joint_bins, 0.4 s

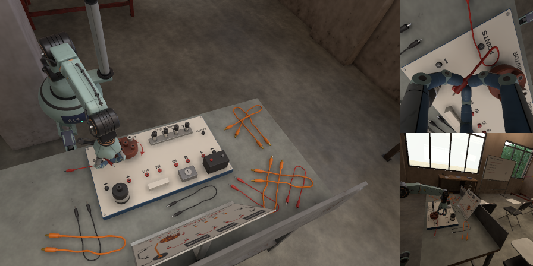R joints -13 27 66 -7 80 -110, 542 102 118, -7 -9 -99, -57 82 -3, 10, tips 0 -15 132, 10 5 131, -10 6 131. Torso joints 128. Base. Camera 1153 115 1047, -52 32 -79, 40 91 10

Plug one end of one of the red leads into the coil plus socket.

102 142 114 70 134 79 0 128 128 128 128 128 128 128 128 128 128 128 128 128
